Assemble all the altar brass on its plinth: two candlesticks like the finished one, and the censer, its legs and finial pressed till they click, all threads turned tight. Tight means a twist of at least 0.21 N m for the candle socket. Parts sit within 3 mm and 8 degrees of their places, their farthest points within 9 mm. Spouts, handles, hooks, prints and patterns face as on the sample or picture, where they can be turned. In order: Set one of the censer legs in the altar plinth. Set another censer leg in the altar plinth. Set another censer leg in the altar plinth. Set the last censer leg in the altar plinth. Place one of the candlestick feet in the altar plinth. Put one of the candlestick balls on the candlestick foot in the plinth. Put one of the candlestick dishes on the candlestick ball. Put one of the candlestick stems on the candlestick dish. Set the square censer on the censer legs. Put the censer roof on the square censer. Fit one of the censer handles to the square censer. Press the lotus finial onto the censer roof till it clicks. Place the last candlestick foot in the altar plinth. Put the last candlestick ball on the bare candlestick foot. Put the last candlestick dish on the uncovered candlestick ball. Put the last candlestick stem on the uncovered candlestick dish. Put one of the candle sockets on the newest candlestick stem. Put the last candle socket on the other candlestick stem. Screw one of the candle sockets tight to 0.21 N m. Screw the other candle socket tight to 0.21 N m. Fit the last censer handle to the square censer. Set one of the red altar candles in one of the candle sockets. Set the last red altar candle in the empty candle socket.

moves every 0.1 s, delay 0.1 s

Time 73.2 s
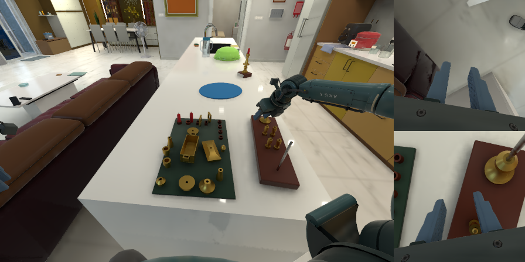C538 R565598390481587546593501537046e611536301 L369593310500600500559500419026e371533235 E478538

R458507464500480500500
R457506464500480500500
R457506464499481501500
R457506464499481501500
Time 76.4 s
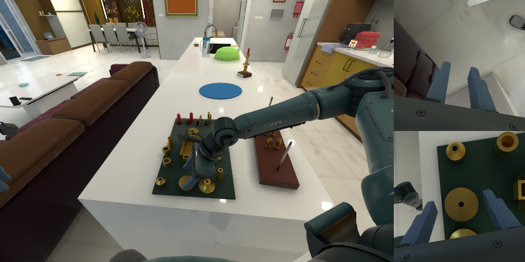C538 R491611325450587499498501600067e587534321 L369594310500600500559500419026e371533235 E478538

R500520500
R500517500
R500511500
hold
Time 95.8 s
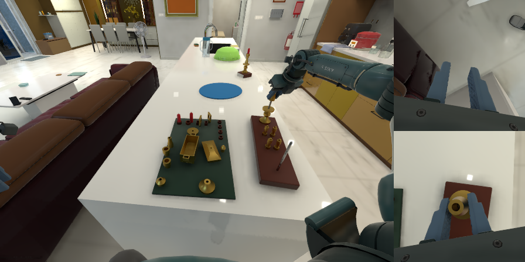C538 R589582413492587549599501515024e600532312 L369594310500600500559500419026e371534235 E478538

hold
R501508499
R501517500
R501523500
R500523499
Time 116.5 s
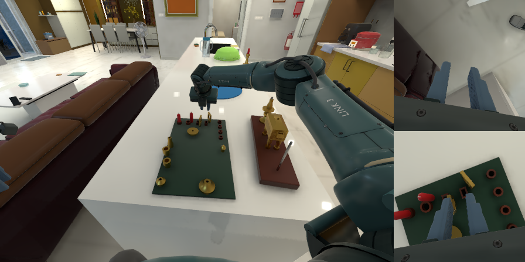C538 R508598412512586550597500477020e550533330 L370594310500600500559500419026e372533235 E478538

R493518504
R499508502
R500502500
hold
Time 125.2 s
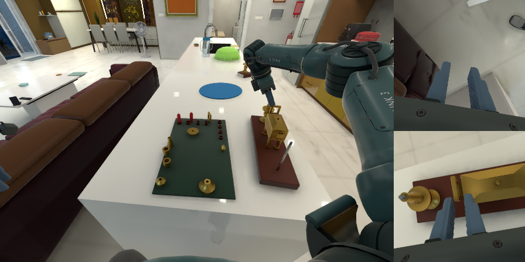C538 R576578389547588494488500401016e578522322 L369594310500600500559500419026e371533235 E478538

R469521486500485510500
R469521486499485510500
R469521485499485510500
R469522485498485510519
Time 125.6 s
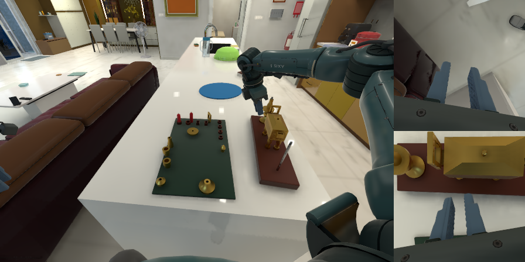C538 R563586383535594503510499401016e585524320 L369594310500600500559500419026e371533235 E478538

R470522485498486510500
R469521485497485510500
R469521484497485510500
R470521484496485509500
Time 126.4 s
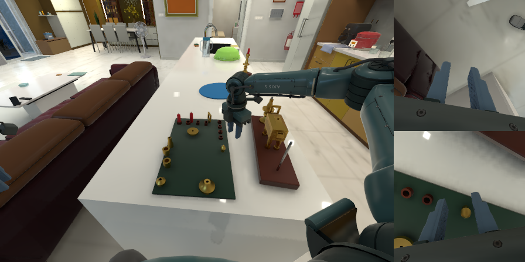C538 R536604370506600503552500414035e586530321 L369593310500600500559500419026e371533235 E478538

R480513488496490505500
R488508493498494503500
R495503497499498502500
hold
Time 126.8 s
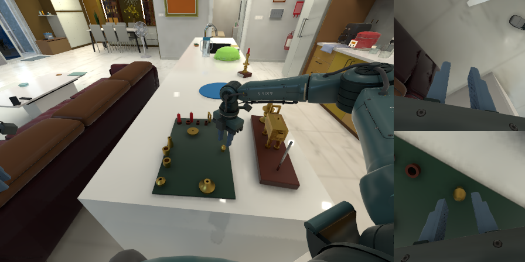C538 R529609366500600499562500422035e585532322 L369593310500600500559500419026e371533235 E478538

R500500500
hold
R500506500
R501515501500499499500
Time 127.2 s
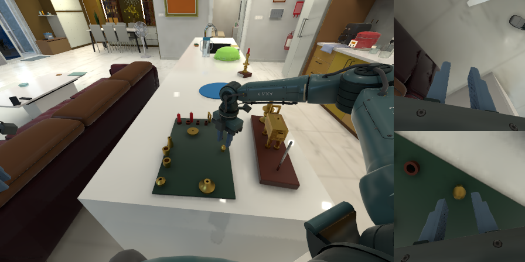C538 R529610366499600499562500421035e585533322 L369593310500600500559500419026e371533235 E478538

R501521501
R500519501
R500512500
R500505500
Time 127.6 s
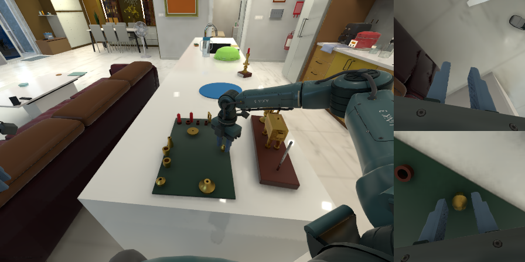C538 R529617366500600499563499422035e583536323 L369593310500600500559500419026e371533235 E478538

hold
R500500500
R500499500500500500465
hold
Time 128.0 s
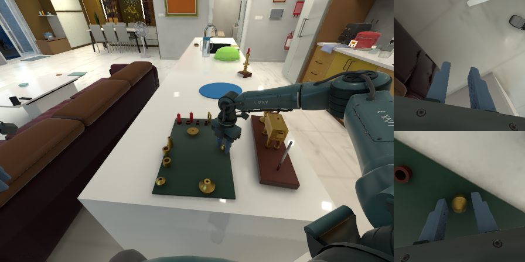C538 R529617366500600499563499422032e583536323 L369593310500600500559500419026e371533235 E478538

hold
hold
hold
hold
R500496500
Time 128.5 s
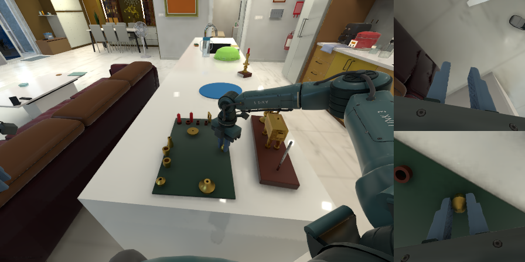C538 R529617366500600499563499422020e583536323 L369593310500600500559500419026e371533235 E478538

R500488500
R502476500500501500500
R506463501500502500500
R515456502500504500500
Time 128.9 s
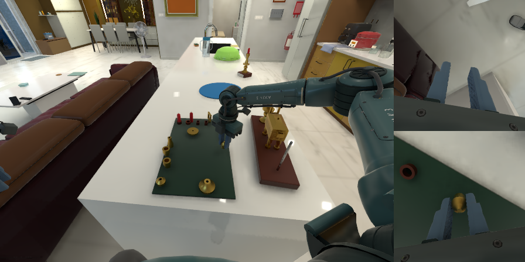C538 R530608366500600499561499421020e586532321 L369593310500600500559500419026e371533235 E478538

R526457504500507500500e519483487
R535463506500510500500
R541470507500513500500
R546475507500514500500
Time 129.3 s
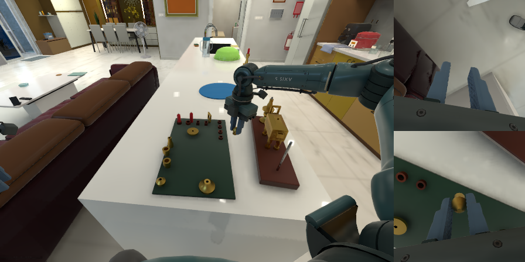C538 R544592368499600499550500413020e595528315 L369594310500600500559500419026e371534235 E478538

R547477508500514500500
R547477508499513500500
R547477508499514500500
R546478508500514499500
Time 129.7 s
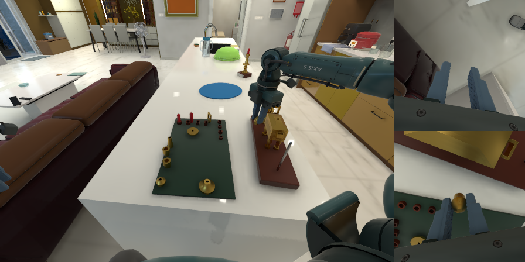C538 R563582371498600499532499405020e603528308 L369594310500600500559500419026e371534235 E478538

R545480508500513499500
R537487506500511500500
R524499504500507500500
R513505502500503499500
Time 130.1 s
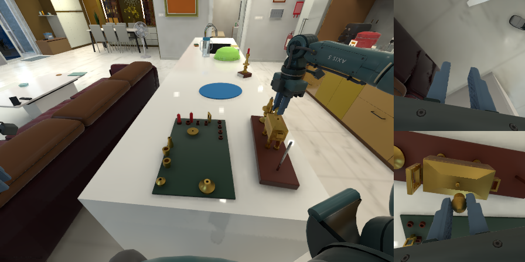C538 R579577373498600499516499401020e607529305 L369594310500600500559500419026e371534235 E478538

R504504501500501499500
hold
R499500500
hold
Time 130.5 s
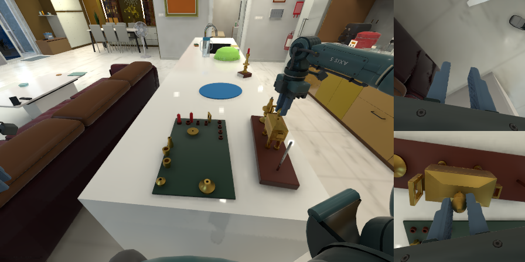C538 R580579374499600499515499401020e607529305 L369594310500600500559500419026e371533235 E478538

R500501500
R501503500
R501505499
R501505499
R501505500
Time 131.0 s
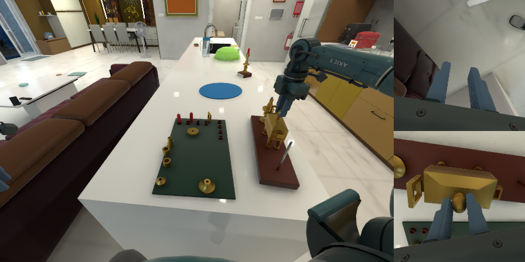C538 R580580373499600499515499401020e607530305 L369594310500600500559500419026e371533235 E478538

R500505500
R500505500
R500505500
R500505500
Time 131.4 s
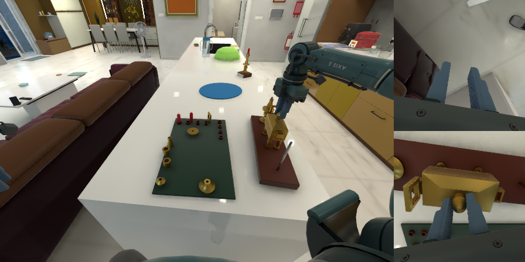C538 R580582373499600499515499401020e607530305 L369594310500600500559500419026e371533235 E478538

R500505500
R500507500
R500510500
R500512500
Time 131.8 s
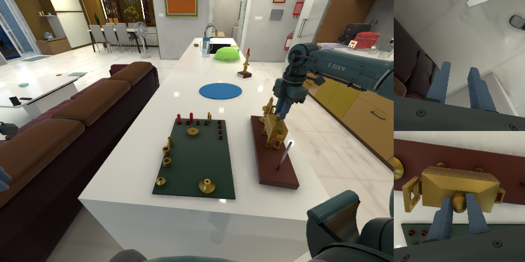C538 R580583374499600500515500401020e608531305 L370594310500600500559500419026e372534235 E478538

R501514500e501499498
R501515500e501499498
Re501503499
hold
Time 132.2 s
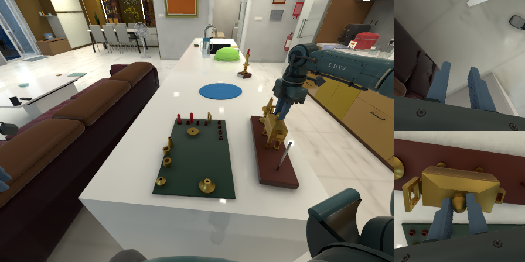C538 R580583374499600500516500401020e608530305 L370594310500600500559500419026e372534236 E478538

hold
hold
R501518500
R501520500
hold
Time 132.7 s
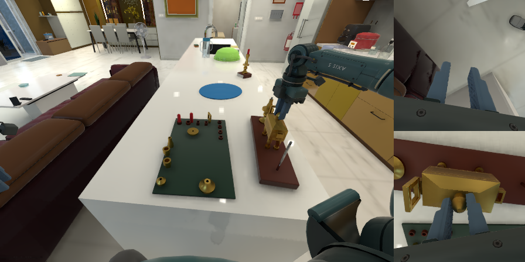C538 R580583374499600501515501401020e608530306 L370594310500600500559500419026e372534236 E478538

hold
hold
hold
R500511500
R500504500498500500510
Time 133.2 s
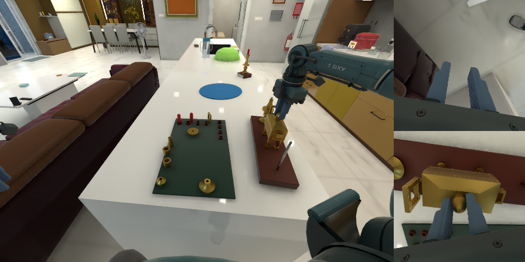C538 R580583374499600500515500401020e608530305 L370594310500600500559500419026e372534236 E478538

R500503500
R500501500
hold
R500497499
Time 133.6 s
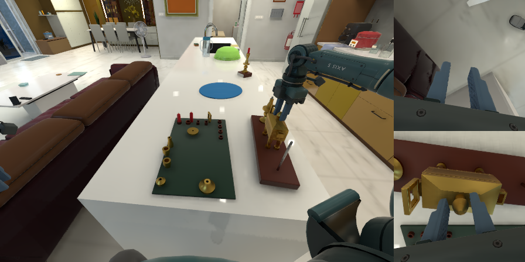C538 R580583373499600499515499401030e607530305 L369593310500600500559500419026e371533235 E478538

R500491500
R499485500
R494484497501497499500
R487488492501494497500
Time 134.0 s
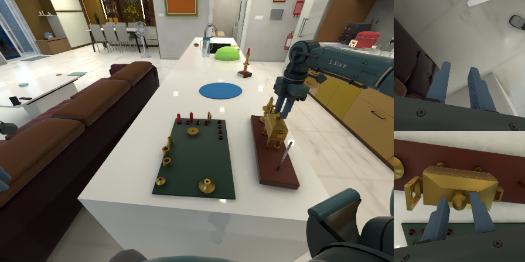C538 R580579373499600499516499401030e607529305 L369593310500600500559500419026e371533235 E478538

R478493487501489494500
R470496482502485492500
R466497480503484492500
R466498480503484492537e495492503
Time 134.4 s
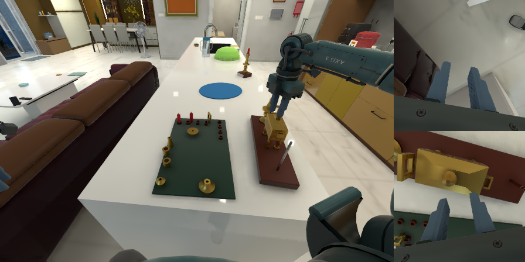C538 R570576367508600502533499406030e607527305 L369593310500600500559500419026e371533235 E478538

R466498481503484492500e492489505
R466498481504484492500
R472498485503487494500
R481498490502491496500
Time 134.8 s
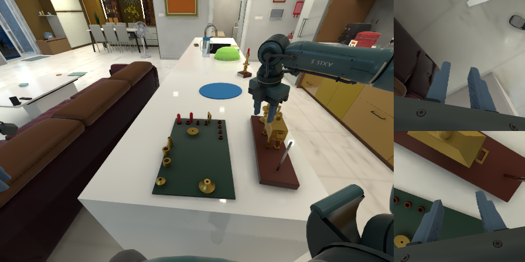C538 R556575359519598511554499416056e603523307 L370594310500600500559500419026e371533235 E478538

R490499495501495499500
R497500498
R500501499500500500500
hold
